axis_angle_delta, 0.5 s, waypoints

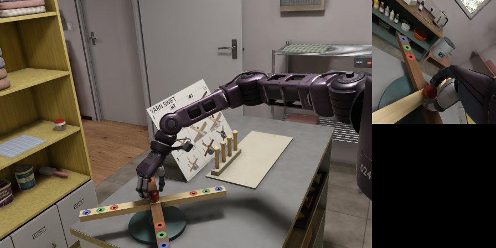R 521 -379 118, 0 0 -100, 83 55 0, 37, tips 13 15 105, 20 64 106, 6 64 106, -8 34 55, -18 33 50. Base. Camera 532 480 666, -13 -92 -38, -98 17 -7

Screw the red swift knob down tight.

position: 0.1 0.0 0.0; rotation: 0.00 0.00 1.00 37.6; thumb: 0.0 0.0 0.0; index: 0.0 0.0 0.0; middle: 0.0 0.1 0.0; ring: 0.0 0.0 0.0; little: 0.0 0.0 -0.1
base: 0.0 0.0 0.0
